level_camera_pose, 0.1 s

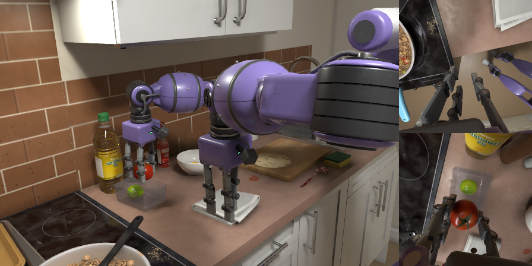R -192 446 1028, -4 100 3, 62 0 79, 55. L 45 396 706, 0 100 0, 71 0 70, 30. Camera 562, -1 30 95, 100 4 0
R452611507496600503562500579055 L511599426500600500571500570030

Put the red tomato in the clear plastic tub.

R452614507496600503562500579053
